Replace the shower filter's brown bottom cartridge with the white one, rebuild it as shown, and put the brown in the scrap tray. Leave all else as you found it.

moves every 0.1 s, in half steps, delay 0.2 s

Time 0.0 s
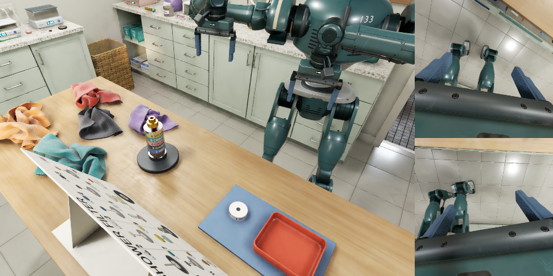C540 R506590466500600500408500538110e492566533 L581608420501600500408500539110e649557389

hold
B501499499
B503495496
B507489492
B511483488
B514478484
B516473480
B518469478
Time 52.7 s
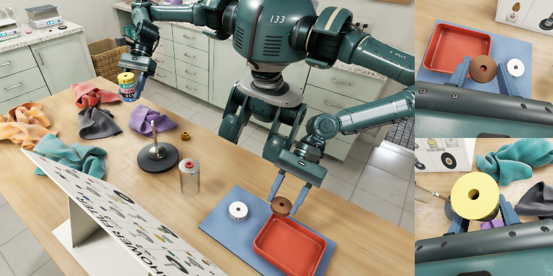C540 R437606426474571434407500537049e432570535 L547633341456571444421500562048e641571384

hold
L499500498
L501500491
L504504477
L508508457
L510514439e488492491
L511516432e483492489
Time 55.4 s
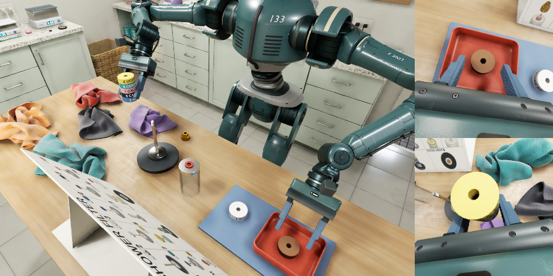C540 R437606426474571434407500537049e432570535 L554640329456571444421500562066e643572386

L444490567
L426498576
L422498578e436508464
L429498568e435508466
L442498557e439508473
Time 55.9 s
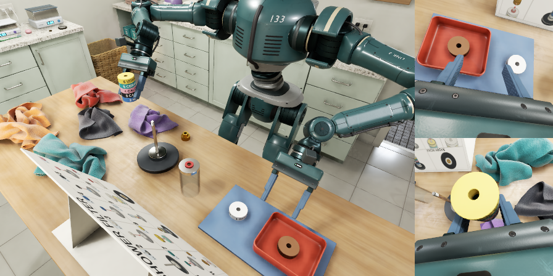C540 R437606426474571434407500537049e432570535 L544636345456571444421500562072e639573383

L459500540
L475498526
L490500512
hold
hold
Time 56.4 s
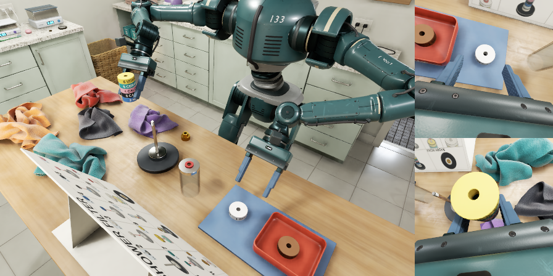C540 R437606426474571434407500537049e432570535 L530635358457571444421500562072e625575376

L495510491
L488520483
L477534472
L472544465500500500491
L472544463
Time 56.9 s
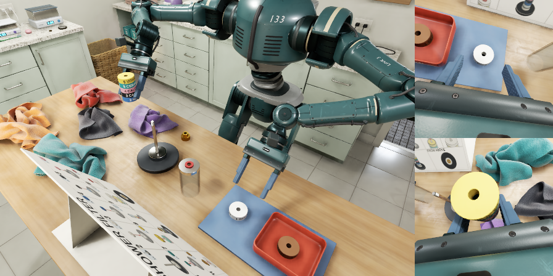C540 R437606426474571434407500537049e432570535 L528638356456571444421500562072e622576376

L476540468
L484528478
L491518486500500500480
L495508493
hold
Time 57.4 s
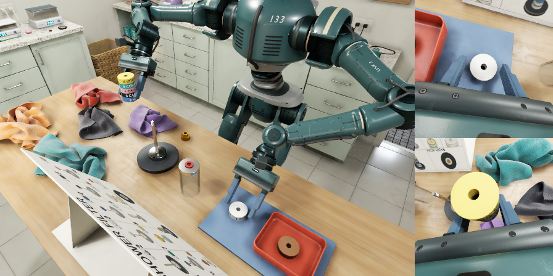C540 R437606426474571434407500537049e432570535 L522648349456571445421500562063e616580374

hold
L500498500
L500488500
L500470500500500500490
L500440500
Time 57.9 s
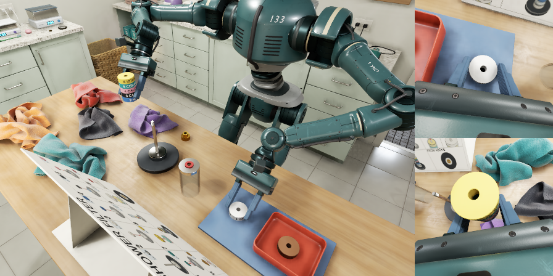C540 R437606426474571434407500537049e432570535 L522648348456571445421500562049e615580374

L500416500
L495394504
L489388510500502500500e506450498
L474400522500504500500e489454493
L456418537500508500500e466462493
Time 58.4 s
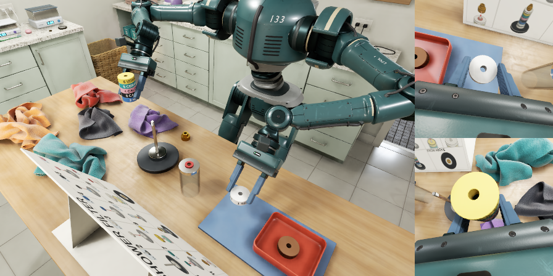C540 R437606426474571434407500537049e432570535 L521626349456571445422500562049e618571374

L435444556500512500500e447474489
L418462568500514500500e426482489
L405474579500516500500e405484492
L401482583500516500500
L399486586500518500500
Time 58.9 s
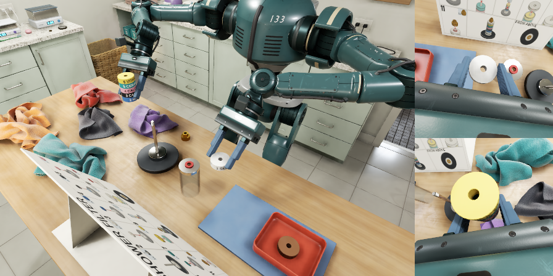C540 R437606426474571434407500537049e432570535 L503611364451571450429500570049e602564372

L399484586501518502500
L399484586501518502500
L399484586500518500500
L401484585498518501500
L409486578498518501500
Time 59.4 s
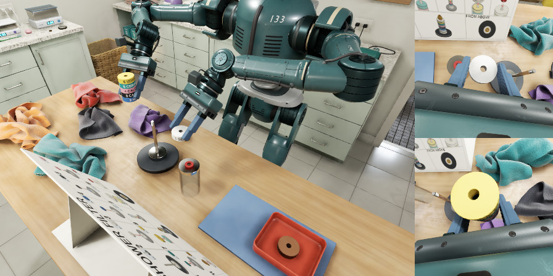C540 R437606426474571434407500537049e432570535 L476608386444571458441500580049e575562376

L427494563501514502500
L447502547501510502500
L469514526500506500500
L487520511
hold
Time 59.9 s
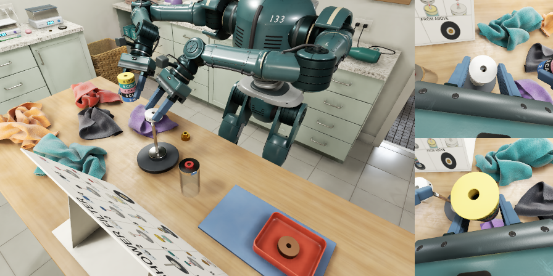C540 R437606426474571434407500537049e432570535 L459607401439571464450500586049e558562384

L500506500
hold
hold
hold
L502504499
L502508499
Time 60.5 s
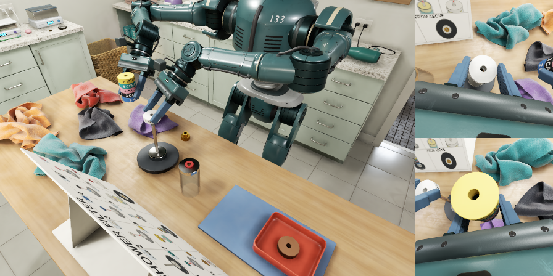C540 R437606426474571434407500537049e432570535 L459609401439571464450500587049e557563384

L500512500
L500512500
L500512500
L502512499
L503512501
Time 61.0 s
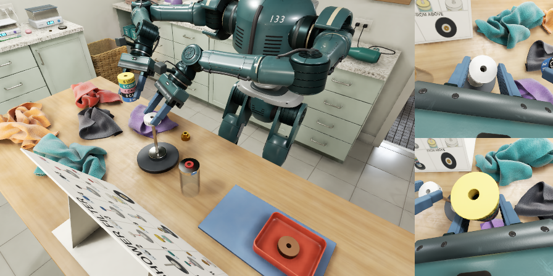C540 R437606426474571434407500537049e432570535 L459612401439570464450500587049e557564384

hold
hold
hold
L503512501
L503526501
L503546501
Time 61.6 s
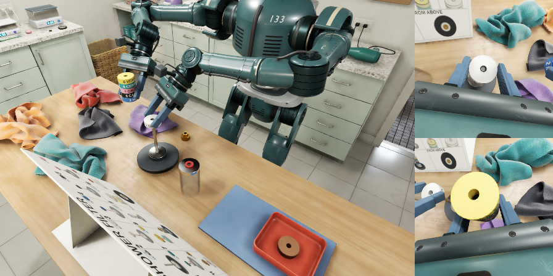C540 R437606426474571434407500537049e432570535 L459614401439571464450500587049e557565384

L503560501
L503566501
L502568499
L502568499
L502564499
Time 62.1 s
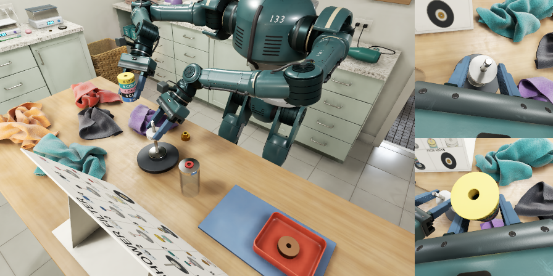C540 R437606426474571434407500537049e432570535 L459627401439571464450500587049e557571384

L502552499
L502538499
L503526501
L502520499
L502514499
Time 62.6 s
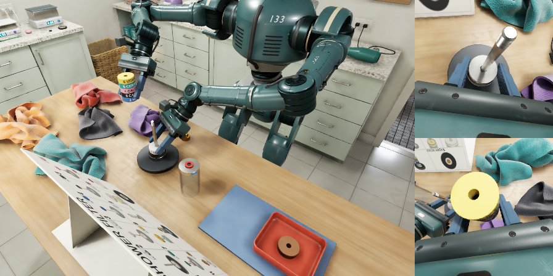C540 R437606426474571434407500537049e432570535 L459641401439571465450500587049e556580386

L502506499500500500524
hold
hold
hold
hold
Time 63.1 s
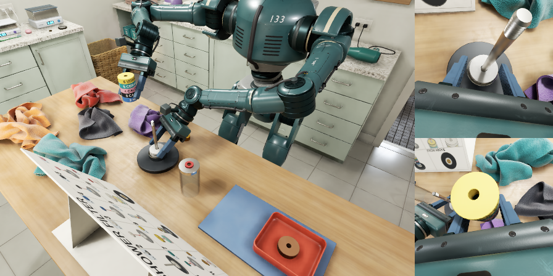C540 R437606426474571434407500537049e432570535 L459642401439571465450500587068e556581386

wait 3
L501498502
L507492506
L516480509
L531462516
R502500499 L546448521
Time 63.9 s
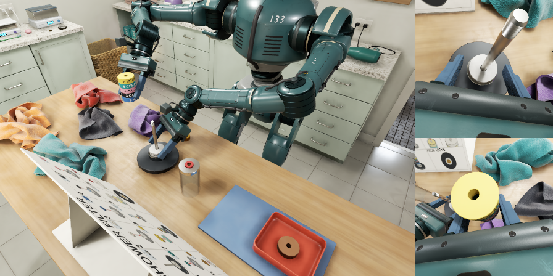C540 R437606426474571434407500537049e432570535 L460641402439571465450500587073e557580385

R507500491500502500500 L552436509
R518500479 L555432486
R535500457500504500500 L556432454503496497500
R550498439500508500500 L554442427506492493507
R566498423500510500500 L560458408513484484500
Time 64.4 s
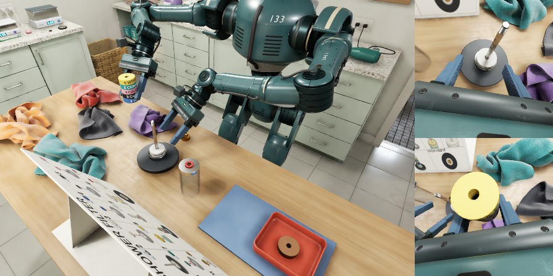C540 R439606423473571435408500538049e431571528 L472626402439571465450500587073e568570378

R571500414500510500500 L567478403520474473500
R566500423500508500500 L563492411523468470500
R550500439500506500500 L554502425522470473500
R531504463500504500500 L538504448518478479500
R515510482 L524502468510486486500
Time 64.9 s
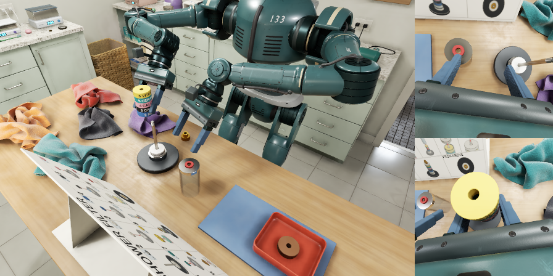C540 R455606403468571437411500546049e434572499 L488619379461585466433499575080e581562374

R504508494 L512500485504492492500
hold
hold
R501500502
R501504502
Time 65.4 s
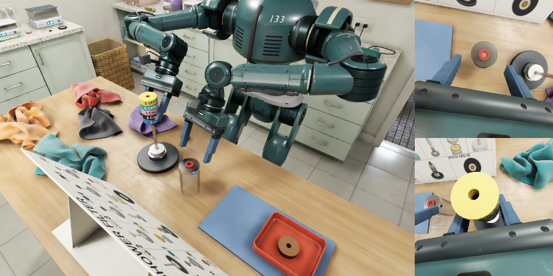C540 R458608399467571438412500547049e435573496 L493619373472591469427500568080e581562374

R498508501
R498512501
R498512501
R500510500
R500510500
R500508500
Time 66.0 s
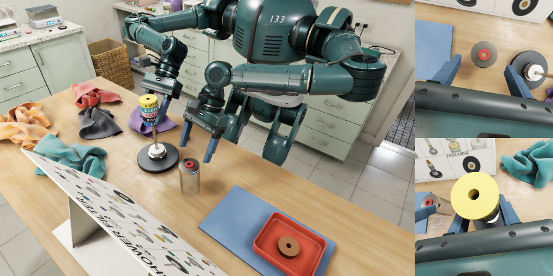C540 R458610399467571438412500547049e435575496 L493619373472591469427500568080e581562374

R500504500
hold
hold
R500512500
R500524500
R500538500
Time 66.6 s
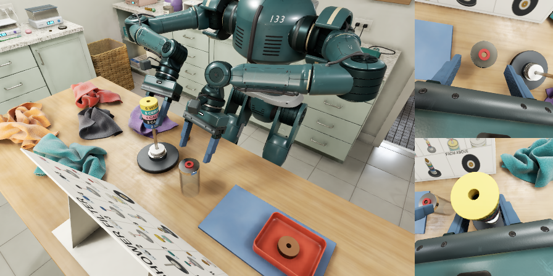C540 R458612399467571438412500547049e435575496 L493619373471591469427500568080e581562374

R500546500
R500552500
R500552500
R498552501
R498552501
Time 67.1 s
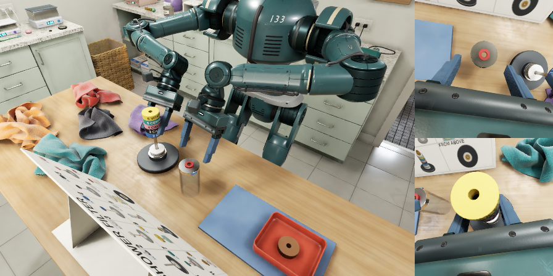C540 R458623399467571438412500547049e436581497 L493619373471591469427500568080e581562374

R498544501
R498536501
R498526501
R498522501
hold
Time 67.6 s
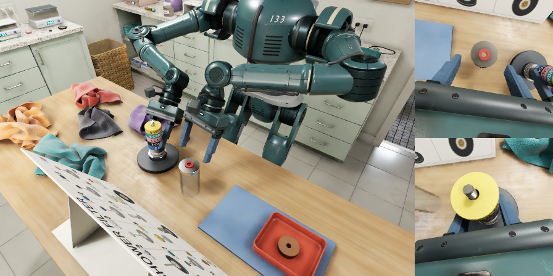C540 R458635399467571438411500546049e437587497 L493619373471591469427500568080e581562374

R500504500500502500524
L500500500
hold
hold
hold
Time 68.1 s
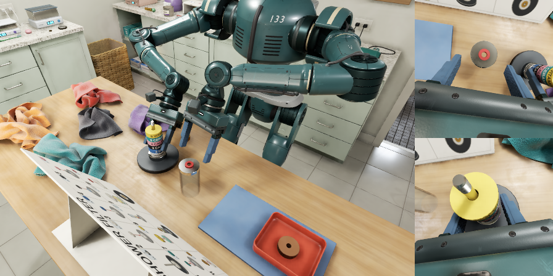C540 R458637399467571438412500547063e437588497 L493619373471591469427500568080e581562374

R500500500
R501500502
R503492508
R507482514
R515466529
R520452542
